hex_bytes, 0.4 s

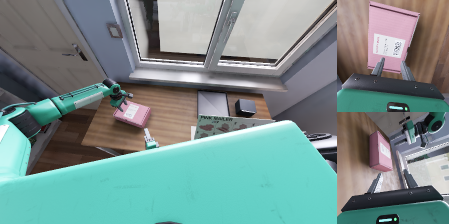R -132 683 237, -38 25 89, 11 -94 32, 60. L -311 704 443, 0 100 0, -32 0 -95, 47. Base. Head -12 60. Camera 857, 0 87 50, 100 0 0

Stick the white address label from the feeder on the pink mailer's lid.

8057FE8058008008007394507635C57F58068023F9800800800800800
